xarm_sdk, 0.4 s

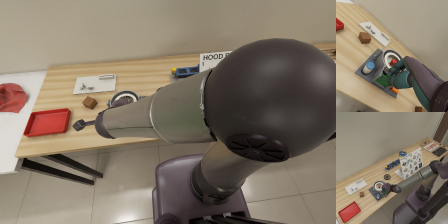R 335 289 96, 9 -1 -100, 99 5 9, 0, tips 15 40 125, 24 55 125, 6 54 126, -11 43 56, -22 41 50. Base. Camera 8 146 646, 52 -7 -85, -13 -99 0
arm.set_servo_cartesian([335.1, 288.8, 96.2, 174.9, 0.8, 92.9])
arm.set_gripper_position(0)
arm.move_thumb(15.2, 40.0, 124.8)
arm.move_index(24.0, 55.1, 125.1)
arm.move_middle(6.5, 54.2, 125.6)
arm.move_ring(-10.5, 43.3, 55.6)
arm.move_little(-21.9, 41.4, 50.5)
base.move(0.0, 0.0, 0.0)

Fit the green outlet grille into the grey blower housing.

arm.set_servo_cartesian([335.2, 288.9, 96.7, 174.9, 0.8, 92.9])
arm.set_gripper_position(111)
arm.move_thumb(15.2, 31.9, 124.6)
arm.move_index(24.2, 62.2, 125.0)
arm.move_middle(6.7, 60.9, 125.2)
arm.move_ring(-10.7, 42.4, 57.5)
arm.move_little(-21.2, 40.4, 51.4)
base.move(0.0, 0.1, 0.0)
